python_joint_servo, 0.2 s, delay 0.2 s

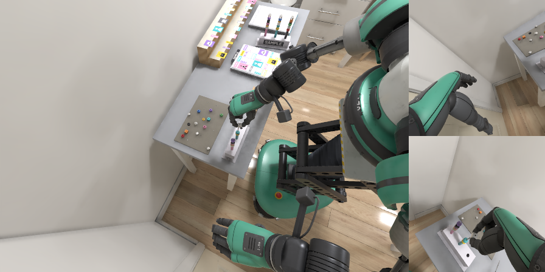R joints 45 15 -51 126 19 -106 55, 403 33 977, -2 9 -100, 98 18 0, 2, tips 15 34 124, 16 57 126, 6 44 66, -10 41 59, -22 40 53. L joints -4 42 35 143 54 -102 16, 356 347 1017, 0 0 -100, -100 0 0, 96, tips 15 12 123, 21 -106 124, 4 -106 125, -13 -107 122, -28 -104 102. Torso joints 269. Base. Camera 405 320 1537, 17 -36 -92, -97 -22 -10
right.servo_j([0.782, 0.267, -0.897, 2.198, 0.330, -1.854, 0.956])
right.gripper.move(0.002)
right.move_thumb(0.015, 0.034, 0.124)
right.move_index(0.016, 0.057, 0.126)
right.move_middle(0.006, 0.044, 0.066)
right.move_ring(-0.010, 0.041, 0.059)
right.move_little(-0.022, 0.040, 0.053)
left.servo_j([-0.076, 0.727, 0.616, 2.492, 0.943, -1.775, 0.277])
left.gripper.move(0.096)
left.move_thumb(0.015, 0.012, 0.123)
left.move_index(0.021, -0.106, 0.124)
left.move_middle(0.004, -0.106, 0.125)
left.move_ring(-0.013, -0.107, 0.122)
left.move_little(-0.028, -0.104, 0.102)
torso.move(0.269)
base.move(0.000, 0.000, 0.000)

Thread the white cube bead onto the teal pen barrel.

right.servo_j([0.775, 0.272, -0.899, 2.193, 0.325, -1.840, 0.955])
right.gripper.move(0.000)
right.move_thumb(0.015, 0.041, 0.123)
right.move_index(0.017, 0.050, 0.124)
right.move_little(-0.021, 0.040, 0.054)
